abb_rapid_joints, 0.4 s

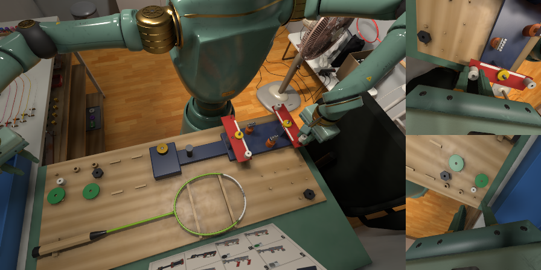R joints 102 107 -88 80 -128 114 -97, 270 -702 192, 0 1 -100, 54 -84 -1, 35. L joints 125 28 -127 110 123 -72 1, 463 140 143, 0 1 -100, -100 1 0, 21. Torso joints 268. Base. Camera 631 -325 733, -45 21 -87, 37 93 3
T_ROB_R: MoveAbsJ [102.3,106.5,-88.4,80.0,-128.2,114.1,-96.5], vmax, fine, tool0;
T_ROB_R: g_MoveTo 35.2;
T_ROB_L: MoveAbsJ [124.8,28.1,-127.0,110.0,123.1,-71.7,0.9], vmax, fine, tool0;
T_ROB_L: g_MoveTo 21.3;
Set_torso [267.8];
Set_base [0.0,0.0,0.0];

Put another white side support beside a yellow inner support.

T_ROB_L: MoveAbsJ [124.8,28.0,-127.1,110.6,122.8,-71.4,1.5], vmax, fine, tool0;
T_ROB_L: g_MoveTo 0.0;
Set_base [0.0,-0.1,0.0];
